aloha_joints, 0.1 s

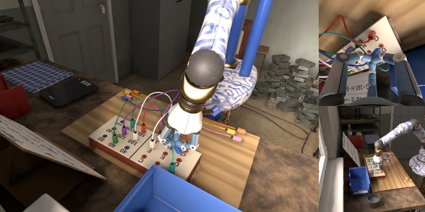R joints -20 41 -7 77 -6 66 -8, 587 98 102, -2 -19 -98, 91 41 -10, 1, tips 0 -9 133, 5 3 130, -8 6 133. Torso joints 576. Base. Camera 968 263 521, -71 -41 -58, -52 85 3
[-0.349, 0.719, -0.130, 1.338, -0.107, 1.158, -0.135, 0.01, 0.000, -0.009, 0.133, 0.005, 0.003, 0.130, -0.008, 0.006, 0.133, 0.576, 0.000, 0.000, 0.000]

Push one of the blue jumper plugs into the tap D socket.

[-0.340, 0.722, -0.125, 1.348, -0.099, 1.138, -0.141, 0.00, 0.000, -0.004, 0.129, 0.001, 0.001, 0.128, -0.001, 0.000, 0.128, 0.576, 0.000, 0.000, 0.000]
